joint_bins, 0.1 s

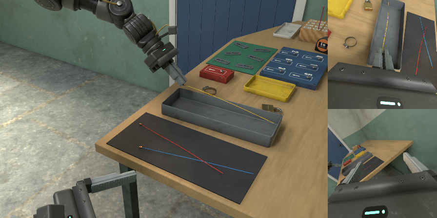R joints -32 41 -17 102 27 16 -134, 390 -411 161, 98 15 -9, 13 -97 -19, 110. L joints 35 20 -51 66 -31 -17 -143, 637 96 88, 50 -54 -67, -74 -68 0, 5. Torso joints 930. Camera 330 -739 556, 24 81 -54, 96 -29 -1

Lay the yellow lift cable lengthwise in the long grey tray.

128 128 128 128 128 128 128 255 133 122 123 112 126 128 126 0 128
